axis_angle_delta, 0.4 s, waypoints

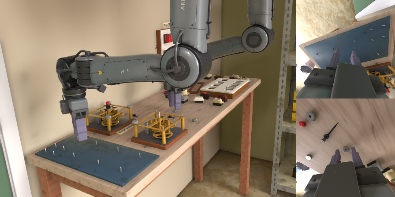R 373 -258 25, 0 0 -100, 87 -49 0, 37. L 408 271 89, 0 0 -100, 87 -50 0, 37. Base. Camera -260 836 455, 55 -78 -30, -82 -56 -6

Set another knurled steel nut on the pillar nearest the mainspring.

right position: 0.0 -0.1 -1.8; gripper: 0.0
left position: 0.0 0.0 0.0
